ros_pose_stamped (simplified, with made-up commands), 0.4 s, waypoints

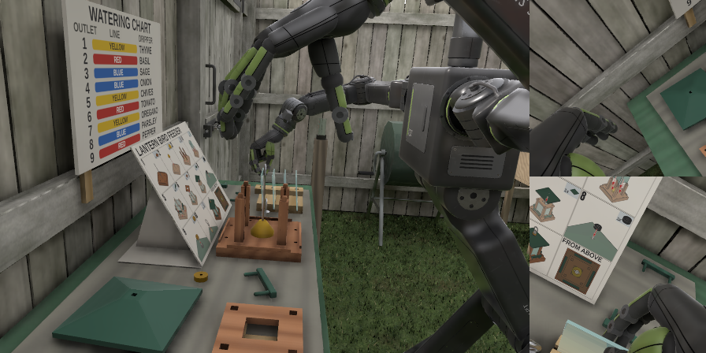R 475 -298 944, -8 22 -97, 100 -1 -8, 0, tips 15 40 124, 24 53 125, 7 54 125, -10 40 60, -21 40 55. L 389 543 1210, 0 0 -100, -100 0 0, 96, tips 15 12 123, 21 -106 124, 4 -106 125, -13 -107 122, -28 -104 102. Base. Camera 382 971 1271, 7 -96 -26, -100 -8 4
right_pose: {position: {x: 0.4751, y: -0.2984, z: 0.9437}, orientation: {x: -0.709, y: -0.696, z: -0.049, w: 0.107}}
right_gripper: {position: 0.0000}
right_thumb: {thumb_x: 0.0151, thumb_y: 0.0403, thumb_z: 0.1241}
right_index: {index_x: 0.0243, index_y: 0.0534, index_z: 0.1254}
right_middle: {middle_x: 0.0067, middle_y: 0.0538, middle_z: 0.1249}
right_ring: {ring_x: -0.0097, ring_y: 0.0401, ring_z: 0.0604}
right_little: {little_x: -0.0209, little_y: 0.0399, little_z: 0.0547}
left_pose: {position: {x: 0.3887, y: 0.5433, z: 1.2096}, orientation: {x: 0.707, y: -0.707, z: 0.000, w: 0.001}}
left_gripper: {position: 0.0960}
left_thumb: {thumb_x: 0.0150, thumb_y: 0.0120, thumb_z: 0.1231}
left_index: {index_x: 0.0211, index_y: -0.1056, index_z: 0.1242}
left_middle: {middle_x: 0.0040, middle_y: -0.1062, middle_z: 0.1253}
left_ring: {ring_x: -0.0126, ring_y: -0.1069, ring_z: 0.1215}
left_little: {little_x: -0.0281, little_y: -0.1044, little_z: 0.1022}
base: {forward: 0.0000, left: 0.0000, turn_left: 0.000}

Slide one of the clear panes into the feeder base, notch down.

right_pose: {position: {x: 0.4751, y: -0.2981, z: 0.9493}, orientation: {x: -0.709, y: -0.696, z: -0.049, w: 0.107}}
right_thumb: {thumb_x: 0.0178, thumb_y: 0.0597, thumb_z: 0.1158}
right_index: {index_x: 0.0217, index_y: 0.0443, index_z: 0.1218}
right_middle: {middle_x: 0.0056, middle_y: 0.0448, middle_z: 0.1205}
right_ring: {ring_x: -0.0101, ring_y: 0.0413, ring_z: 0.0572}
right_little: {little_x: -0.0212, little_y: 0.0408, little_z: 0.0519}
left_pose: {position: {x: 0.3886, y: 0.5433, z: 1.2095}, orientation: {x: 0.707, y: -0.707, z: 0.000, w: 0.001}}
base: {forward: 0.0000, left: -0.0002, turn_left: 0.000}
